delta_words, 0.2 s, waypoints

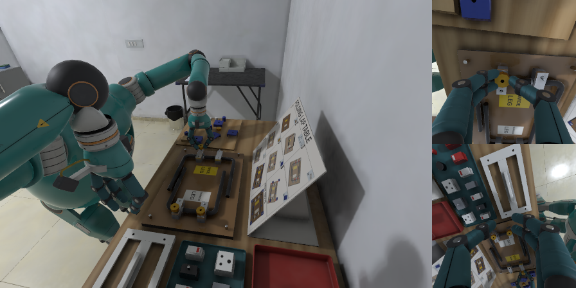R -190 325 288, 0 100 0, -90 0 43, 26, tips 0 -22 145, 12 21 147, -12 20 147. L -79 494 743, -1 100 1, 98 1 -17, 15, tips 0 16 145, 12 -16 146, -12 -16 146. Base. Camera 563, -2 55 83, 100 4 0

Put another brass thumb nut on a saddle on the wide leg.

R right 0 close 1t500500500i500500500m500500500 L down 6 close 15t500479491i500519492m500517493 B500500500
